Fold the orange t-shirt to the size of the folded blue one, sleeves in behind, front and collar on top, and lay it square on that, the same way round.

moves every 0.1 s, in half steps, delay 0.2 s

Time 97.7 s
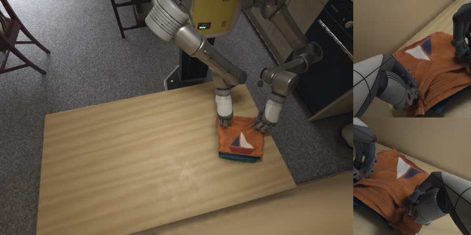C563 R561703347516599497496498400000t519552630i524563636m506559634r488557632e494591378 L596703341484599500517502599000t519451631i524437635m506439634r489441632e669678428

Rt501520489 Lt502475487
Rt501519490m499495498r500498500 Lt502475487
R499498501t501517491i491484493m499496499 L499496501t502475487
R497490500t501516491r500498499 L499488501t502475487i498520492m500508497r500501500
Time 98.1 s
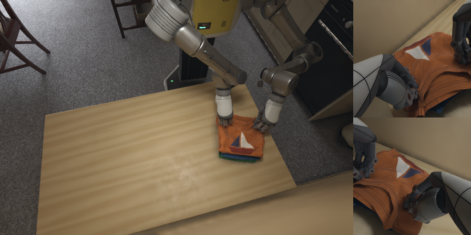C563 R561703347516599497496498400000t520559628i531556634m506554632r489556632e494591378 L596703341484599500517502599000t519451631i524437635m506439634r489441632e669678428

R497484500t501516491m500497500 L499484501t502475487
R499488501t501516490i490483492m500498499r500498500 L497488500t502475487
Rt501516490 Lt503475486i498521491m500509496
Rt501516490m500498499 L499498501t503474486r500501500
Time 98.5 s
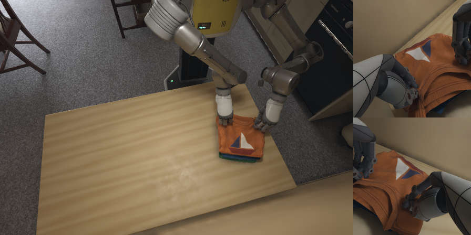C563 R561701347516599497496498400000t521561628i531557635m505550631r489554631e493590378 L596702341484599500517502599000t519451631i524437635m506440634r489442632e669677427

Rt501516491m500499500 L499498501t503474486
R497496503t499508495i491488495m500504502r500504500 Lt503474487
R496492501t496485504i494504500m501517504r500516501 Lt503474487
R497490500t494469507i496520501m501528505r500525501 Lt503474486
R499490501t493463506i497520500m501528503r500524499 Lt503474486m500510495r500501500
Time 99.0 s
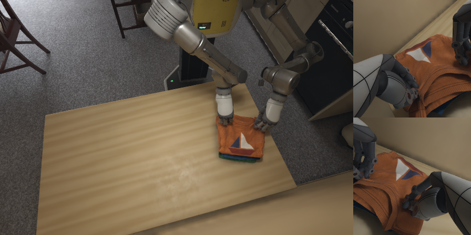C563 R561701347516599497496498400000t521562628i530557635m505549631r489553632e493590378 L596701341484599501517502599000t519451631i524437635m506440635r489443632e669677427

R499492501t495471503i499517500m500515501 Lt503474486i497522491
R497494500m500507499r500506499 Lt503474486
Rm500502500 Lt503474486
Rm500501500 Lt503474486
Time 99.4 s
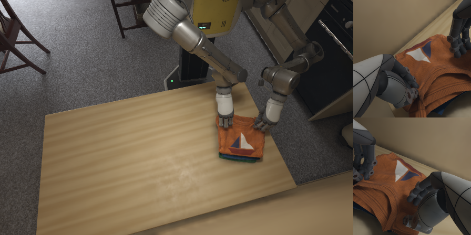C563 R561699347516599497496498400037t514526634i526578636m506580636r488580631e493589379 L596701341484599500517502599000t519451631i524437635m507440635r489444632e669677427

R500498500t500499500 Lt503473486
Lt503473486
R497500500 Lt503473486
Lt503473485m499511495r499501500
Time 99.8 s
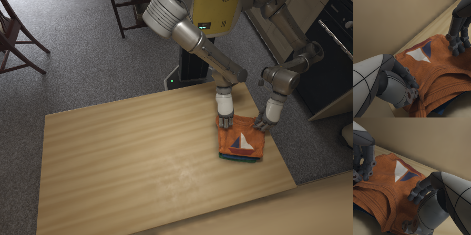C563 R561699346516599497496498400045t514520634i525581636m506582635r488582631e492589379 L596701341484599500517502599000t519451632i524437636m507440635r489444632e669677427

R499500501 Lt503473485
R499502501 Lt503473485i497523490
Lt503473485
R497502500 Lt503473485
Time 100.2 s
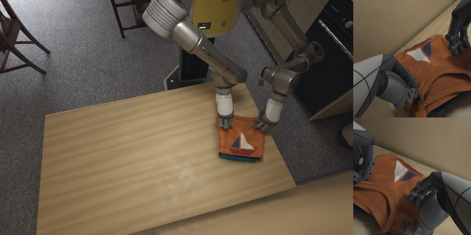C563 R561699346516599497496498400045t514520634i525581636m506582635r488582631e492589379 L596701341484599500517502599000t519451632i524437636m507440635r488444632e669677427

R497504500 Lt503473486
R499506501 Lt503473485
R499506501 Lt503473485
R499508501 Lt503473485
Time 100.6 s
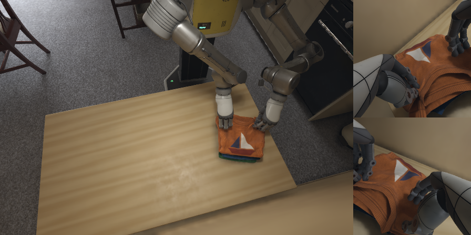C563 R560700346516599497496498400045t514520634i525581636m506582635r488582631e492590379 L596701341484599500517502599000t519451632i526438636m507439635r488444632e669677427

R499510501 Lt503473485
R499510501 Lt503473485
R499508501 Lt503473485
R499506501 Lt503473485
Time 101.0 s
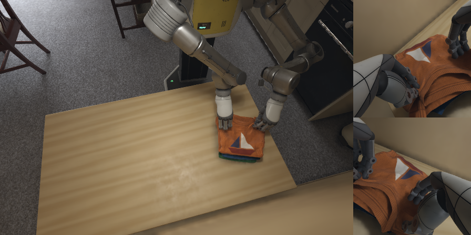C563 R561702346516599497496498400045t514520634i525581636m506582635r488582631e493591378 L596701341484599500517502599000t519451632i526438636m507439635r488444632e669677427

Lt503473485
Lt503473485
Lt503473485
Lt503473485
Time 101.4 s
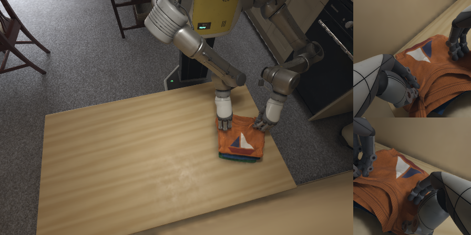C563 R561704345516599497496498400045t514520634i525581636m506582635r488582631e493592377 L596701341484599500517502599000t519451632i526438636m507439635r488444632e669677427

Lt503473485
Lt503473485
Rt500502500i499498500m500498500r500498500 Lt503473485
Rt500504500i499497500r500495500 Lt503473485
Rt501509499i499494499m500497499r500494500 Lt503473485
Rt501511498i500493498m500497499r500494500 Lt503473485
Rt501511498i500493499m500496499r500496500 Lt503473485
Rt500506499r500497500 Lt503473485
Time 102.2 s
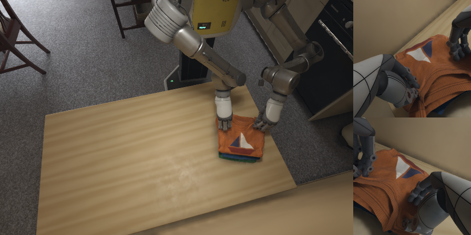C563 R561704345516599497496498400035t515526633i524576635m506579635r488577631e493592377 L596701341484599501517502599000t519451632i526438636m507439635r488444632e669677427

Rt500506499i500496500m500496500r500497500 Lt503473485
Rt500505499i500496499m500496500r500497500 Lt503473485
Rt500506499i500495499m500496500r500497500 Lt503473485
Rt499505499m500497499r500497500 Lt503473485
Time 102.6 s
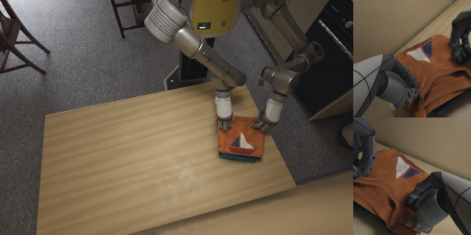C563 R561704345516599497496498400021t516535632i525570634m506575634r489572631e493592377 L596701341484599500517502599000t519451632i526438636m507439635r488444632e669677427

Rt499505499i499496500m500496500r500497500 Lt503473485
Rt499504499i499497500r500497500 Lt503473485
Rt499506499i500496499m500496500r500497500 Lt503473485
Rt499506499i500496499m500497499r500497500 Lt503473485
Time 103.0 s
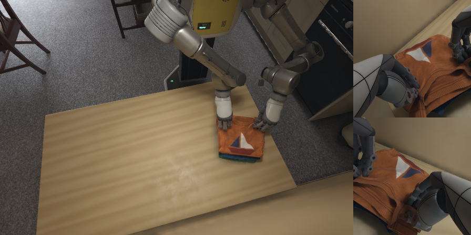C563 R561704345516599497496498400010t517541631i524565634m506570634r489569631e493592377 L596701341484599500517502599000t519451632i526438636m507439635r488444632e669677427

Rt499506498i500495499m500496499r500497500 Lt503473485
Rt499506498i499495499r500497500 Lt503473485
Rt500507498i499495499m500497500r500497500 Lt503473485
Rt500508497i499494498m500497499 Lt503473485
Rt500509497i500493498m500496499r500498500 Lt503473485
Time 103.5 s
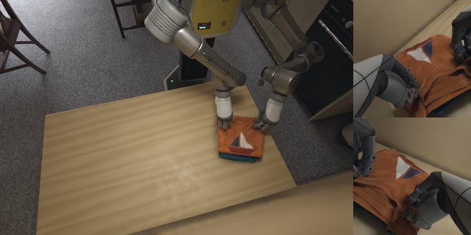C563 R561704345516599497496498400003t518545631i524562634m506566634r489564631e493592377 L596701341484599500517502599000t519451632i526438636m507439635r488444632e669677427

Rt500509497r500498500 Lt503473485
Rt500509497 Lt503473485
Rt500510496i499492497m500496499r500498500 Lt503473485
Rt500510496r500498500 Lt503473485
Rt500510496 Lt503473485
Rt500510496 Lt503473485
Rt500510496 Lt503473485
Rt500510496 Lt503473485
Rt500510496 Lt503473485
Rt500510496 Lt503473485
Rt500510496 Lt503473485
Rt500510496 Lt503473485
Rt500510496 Lt503473485
Rt500510496 Lt503473485
Rt500510496 Lt503473485
R499494501t500510496 L499494501t502477488i495519492m499510495
R499486501t500510496 L499486501t502480490i496517493m499509496
R499478499500498500500t500510496 L499480501t501482492i497516494
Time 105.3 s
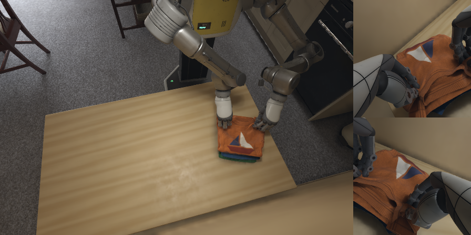C563 R561704345516599497496498400001t518545631i525561634m507564634r489560632e493592377 L596701341484599500517502599000t519451632i526438636m507439635r488444632e669677427

R499474499t500510496 L497476500t501483493m500508497
R497474500t500510496 L499476499t501484493i497515494m500507497
R497472500t500510496 L499474499t501485494r500501500
R499470496503500500500t500510496 L497472497501500499500t501485494i497514495
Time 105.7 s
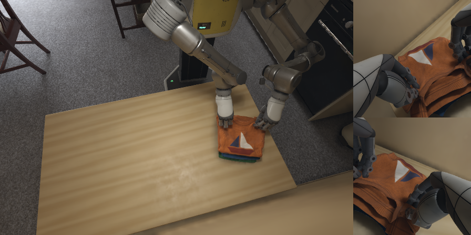C563 R561700345516599497497498400001t518545631i525561634m507564634r489560632e492590378 L596698341484599500517502599000t518451632i526438636m506440635r488444632e669675426

R499468496t500510496 L499472496503500500500t501486494
R497468494t500510496 L497470494t501486494
R496466493t500510496e493482510 L497468494501500499500t501486494
R497464492503500500500t500510496 L497466494t501486494
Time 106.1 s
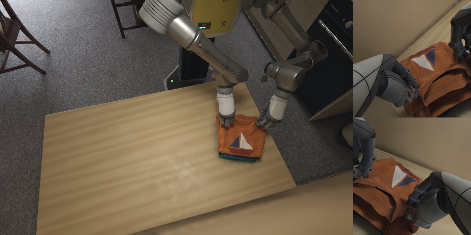C563 R561694344516599498497499400001t518545631i525561634m507564634r489560632e490586380 L596692340484599502517501599000t518451632i525437636m507440636r488445632e669671424

R499464490t500510496 L499462490503500500500t501486494
R497464486504498499500t500510496 L497462486504502499500t501486494
R494466483506498500500t500511496 L496462484504502499500t501486494
R494466483506500500500t500511496 L494464483504500499500t501486494
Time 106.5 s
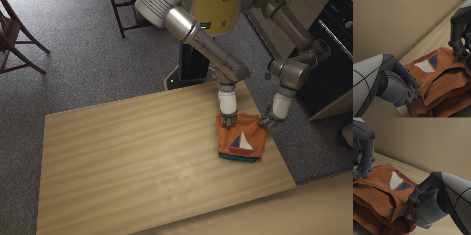C563 R560686342515599500497500400001t518545631i525561634m507563634r489560632e487582383 L596685338485599503517499599000t518451632i525437636m507440636r488445632e668667420

R497464483504500499500t500511496m500496499r500499500 L496464482504500499500t501486494
R498466482504498499500t500511496i499491498 L497464480504500499500t501486494
R497468477504498499500t500511496 L497466477504500499500t501486494
R494470475506500500500t500511496i498491497r500499500 L497468477506502500500t501486494
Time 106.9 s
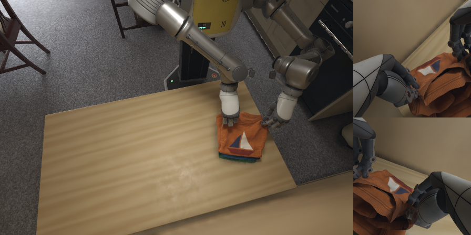C563 R560679338516599504498504400001t518545631i525562634m507564634r489560632e483580384 L595678334486599507518496598000t518451632i525437636m507440636r488445632e665660415

R496470476506500500500t501512495i498491496m499495498 L496470476t501486494
R497470477504500499500t501513495r500499500 L496470476503500500500t501486494
R496470476504500499500t501513496 L497470477504500499500t501486494
R494474475t501513496 L496472476504500499500t501486494
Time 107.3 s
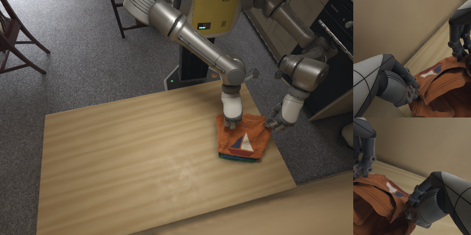C563 R559672333516598508498508400001t518544632i524561635m507563634r489559632e479581384 L595671329486598511519492598000t518451632i525437636m507440636r488445632e662654410

R496478473503498500500t501513495 L496478473504500499500t501486494
R497482472506498500500t501513495i499489497r500499500 L496480473504500499500t501486494
R496482473t501513495 L496482473503500500500t501486494
R497482475503500500500t501513494m500495498 L496482476503502500500t501486494
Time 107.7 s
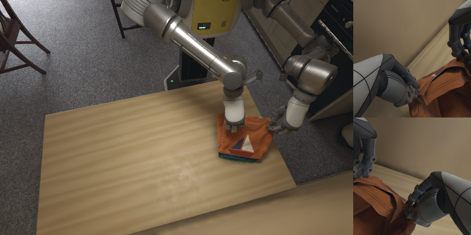C563 R559667327516598511499511401001t518545632i525561635m506563634r489558632e477583383 L594666323487598515519488597000t518451632i525437636m507440636r488445632e657649405

R497484477504500499500t501514494m500494498r500499500 L497482477503502497500t501486494
R496488479t501514494 L497486477501500499500t501486494
R496490479501500499500t501514494 L496490479501500499500t501486494
R497492480t501514494 L498492482t501486494
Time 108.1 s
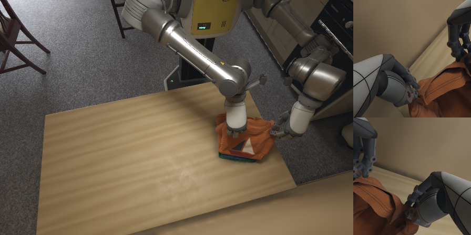C563 R558664321516598515499515401000t518544633i525560635m506562635r489557632e477586381 L594662317487598518519484597000t518451632i525437636m507440636r488445632e651644401

R497492483501500501500t501515494 L499492484500500500500t501486494
R497494489t501515494i498490496e514508494 L499494490t501486494
R500496497t501515494e510504496 L499496496500500500500t501486494
Rt501515494e506504497 L499496501t501486494
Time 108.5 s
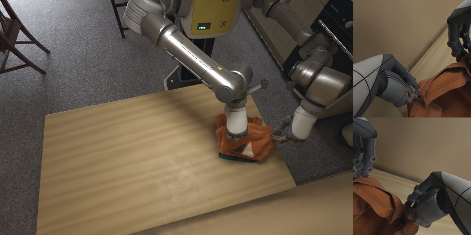C563 R557662316516597517500517401000t518544633i525560635m506562635r489556632e478588380 L593661312488597519519483597000t518451632i525437636m507440636r488445632e647641398

Rt501515494 Lt501486494
Rt501515494 Lt501486494
Rt501515494 Lt501486494
Rt501515494 Lt501486494
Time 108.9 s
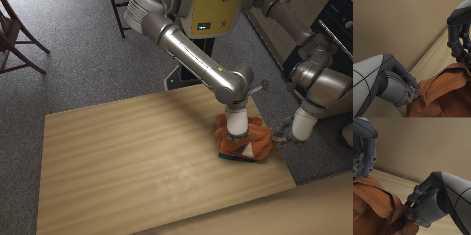C563 R557662315516597516500517401000t518544633i525560635m506562635r489556632e478588380 L593660311488597520519483597000t518451632i525437636m507440636r488445632e646640398

R499498501t501515494 Lt501486494
Rt501515494 Lt501486494
Rt501515494 Lt501486494
Rt501515494 Lt501486494
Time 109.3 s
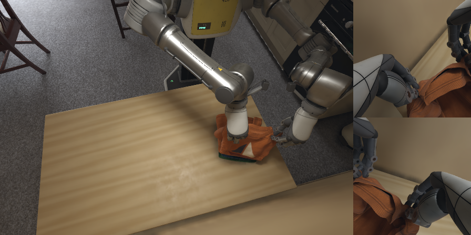C563 R557662315516597516499517401000t518544633i525560635m506562635r489556632e478588380 L593660311488597520519483597000t518451632i525437636m507440636r488445632e646640398

R500494503t501515494 L500494503t501486494
R500486506497500500500t501515494 L500486506497500500500t501486494
R499480507t501515494 L499480507t501486494
R497476508494500500500t501515494 L500478508496498501500t501486494
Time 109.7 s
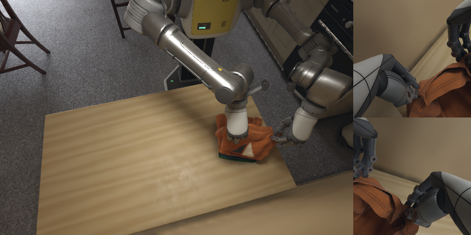C563 R557662315516597516499517401000t518544633i525560635m506562635r489556632e478588380 L593660311488597520519483597000t518451632i525437636m507440636r488445632e646640398

R499474510494500500500t501515494 L499476510493498501500t501486494
R500474511494500500500t501515494 L497474511t501486494
R497472511494502500500t501515494 L497472511494498500500t501486494
R496470513494502500500t501515494 L497470514493498501500t501486494
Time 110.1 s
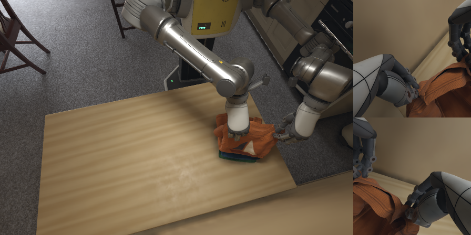C563 R557657316516598513499513401000t518544633i525560635m506562635r489556632e477584382 L593656313487598516519487597000t518451632i525437636m507440636r488445632e648639398

R496468516493500501500t501515494 L497468517493498501500t501486494
R497466517492500500500t501515494 L497466517493498501500t501486494
R497464517492500500500t501515494 L497464517493498501500t501486494e510486504
R496466518493500501500t501515494e497478514 L496464518493498501500t501486494
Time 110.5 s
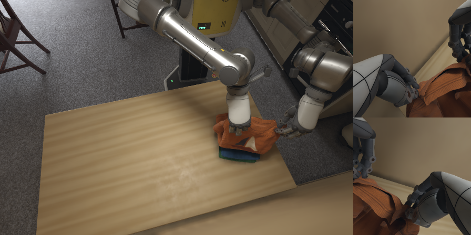C563 R557651318516598508499508400000t518544633i525560635m506562635r489556632e476580385 L593650315486598511517492598000t518451632i525437636m507440636r488445632e650638399

R496464518492500500500t501515494e497474517 L496464521490498501500t501486494
R496462518492500500500t501515494 L496464524490498501500t501486494
R496464521492500500500t501515494 L496464524492496503500t501486494
R494462523490498501500t501515494 L497460523492496503500t501486494
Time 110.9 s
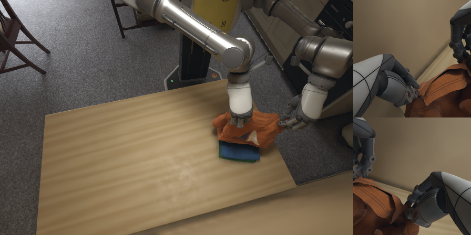C563 R556644321516599501499502400000t518544633i525560635m506562635r489556632e474573389 L592642318485599504516498599000t518451632i525437636m507440636r488445632e653635401

R494460523490498501500t501515494 L494462525492496500500t501486494
R494460525492500500500t501515494 L494462528492496500500t501486494
R494462525492500500500t501515495 L494460528490496501500t501486494
R494462525490498501500t501515495 L494460528490496501500t501486494
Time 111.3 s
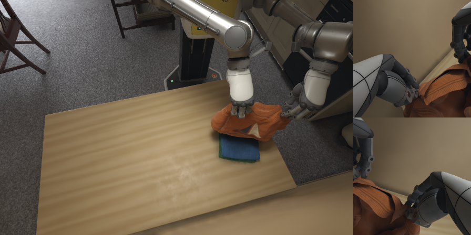C563 R555636325515599494499495400000t518544633i525560635m506562635r489556632e471568394 L591634323484599497513505599000t518451632i525437636m507440636r488445632e656634403

R494462525489498500500t501515494m500494498 L493462530490496501500t501486494
R493464527490498499500t501515494i497489496r500499500 L494464531490496501500t501486494
R493464527492498500500t501515494 L494464531490494501500t501486494
R493462527490498501500t501515494m500493497 L494464531490494501500t501486494
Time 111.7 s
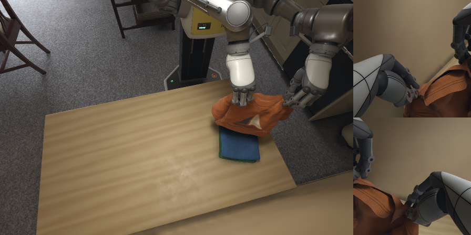C563 R554627330516598487500487401000t518545633i526560635m506562635r489556632e468563400 L590626329483598488509513599000t518451632i525437636m507440636r488445632e658632404

R493466527489496500500t501515494i498488495e490480524 L493464533490494501500t501486494
R493466527490496499500t501515494 L493466533492494500500t501486494
R493466527490498499500t501515494 L492468534492494500500t501486494
R493468527492498500500t501515494 L493468533490494501500t501486494
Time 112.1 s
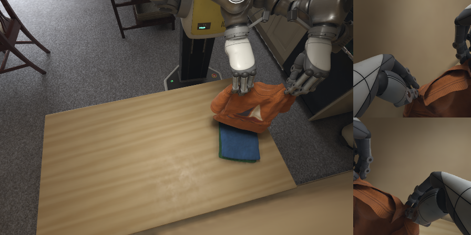C563 R552620335516597480502479402000t518545633i524560636m506562635r489555632e465559406 L589618335483596480505521598000t518451632i525437636m507440636r488445632e660629406

R496470527492496500500t501515494 L495468534490494501500t501486494
R496470527489496500500t501515494 L493470533492494500500t501486494
R493472527490496499500t501515494 L493472533490494499500t501486494
R492474525492496500500t501515494 L492474534490494499500t501486494
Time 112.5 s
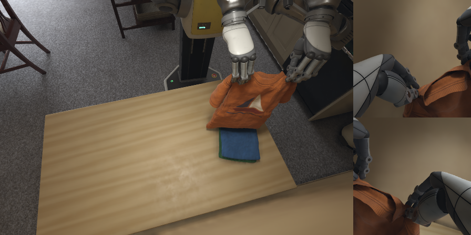C563 R551613341518595473504472404000t518545633i524560635m507562635r489555632e461556411 L587612341483594472500529596000t518451632i525437636m507440636r488445632e661626406

R493476524492496500500t501515494 L493476533492492500500t501486494
R494478525493496499500t501515494 L494476531492492500500t501486494e503476506
R493478524493496499500t501515494 L493478530493494499500t501486494e511462514
R493480524492496500500t501515494 L493480530494494500500t501486494e516458518
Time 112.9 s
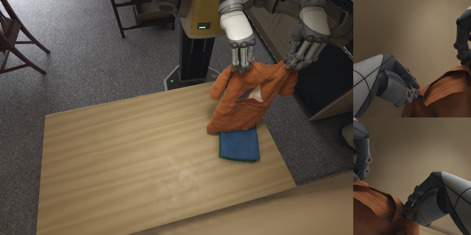C563 R550607346519592467507465407000t518545633i524560635m507562635r489555632e457554415 L586606348485592464495536593000t518451632i525437636m507440636r488445632e661623407

R494482523493496499500t501515494 L493482530496494501500t501486494e511460517
R496484521497496500500t501515494 L494484528497496500500t501486494e510466516
R496486518500496500500t501515494 L496486524500496500500t501486494e504468513
R496488516500496500500t501515494 L494486523501496499500t501486494e500470508
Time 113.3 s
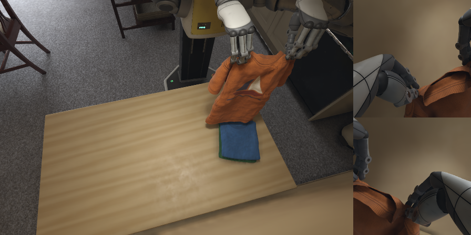C563 R549603350521590462510460409000t518545633i524560635m507562635r489555632e454553419 L585602354487590459490540591000t518451632i525437636m507440636r488445632e663614410

R496490516500496500500t501515494 L494488523500496500500t501486494e499470510
R497490517500494500500t501515494 L496490521500496500500t501486494e503474511
R496492516t501515494 L497492520500496500500t501486494e503476511
R496494513500498500500t501515494 L497492517t501486494e500476511
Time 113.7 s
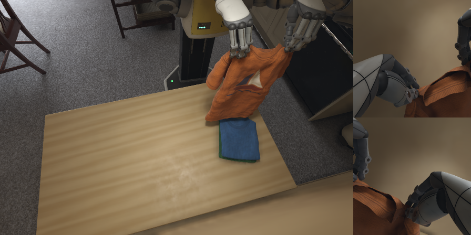C563 R548601353522590463512459409000t518545633i524560635m507562635r489555632e451553421 L584599358489590458487540591000t518451632i525437636m507440636r488445632e664607413

R497496508500498500500t501515494 L497496511t501486494e503486508
Rt501515494 Lt501486494e500494503
R500498503t501515494 Lt501486494
Rt501515494 Lt501486494
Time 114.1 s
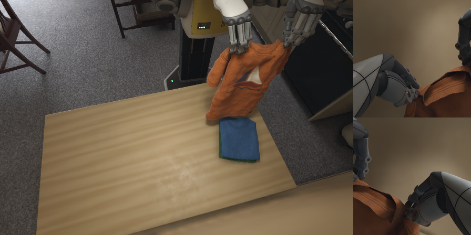C563 R547600356523590463515459410000t518545633i524560635m507562635r489555632e449553422 L583598362490590458485540590000t518451632i525437636m507440636r488445632e665602415

Rt501515494 Lt501486494
Rt501515494 L499498504500498500500t501486494
Rt501515494 Lt501486494
R501498504t501515494 L500498503500500500500t501486494
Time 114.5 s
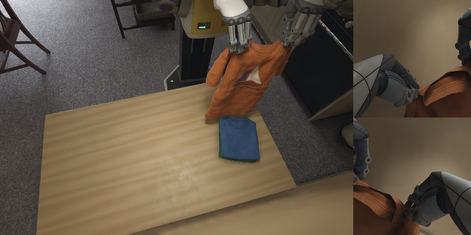C563 R547600356523590463515460410000t518545633i524560635m507562635r489555632e449553422 L583598361489590458486540590000t518451632i525437636m507440636r488445632e665602416

Rt501515494 Lt501486494
Rt501515494 Lt501486494
Rt501515494 Lt501486494
Rt501515494 Lt501486494
